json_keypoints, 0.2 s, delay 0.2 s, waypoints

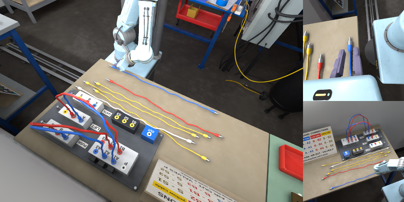R 277 89 43, 7 -80 -60, -100 -8 0, 20. Camera 833 500 665, -54 -17 -82, -43 90 9
{"arm": {"points": [269.3, 184.9, 115.7, 297.2, 91.1, 43.3, 257.2, 87.8, 43.4]}}

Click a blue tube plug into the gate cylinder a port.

{"arm": {"points": [284.2, 165.6, 89.6, 304.7, 70.4, 16.9, 265.6, 69.9, 16.9]}}
